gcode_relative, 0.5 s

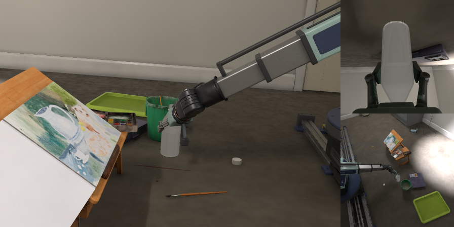R 727 -56 96, 45 -62 -64, 81 58 0, 67. Base. Camera 323 1374 614, 26 -92 -30, -95 -29 7

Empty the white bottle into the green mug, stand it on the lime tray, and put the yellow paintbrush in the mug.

G91 G1 X3.8 Y0.1 Z36.6 A4.2 B-0.6 C0.0 S56.0
